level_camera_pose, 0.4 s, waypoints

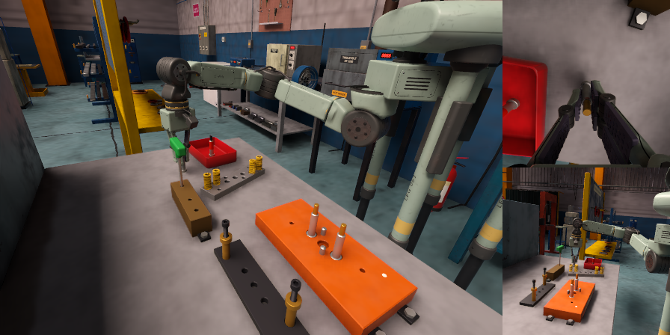R -202 315 685, -1 100 -1, -71 -1 -70, 12. Base. Camera 364, 1 45 89, 100 -3 0
R450579421499600499429499430012 B500500500

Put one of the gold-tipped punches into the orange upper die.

R450576421499600499429499430000
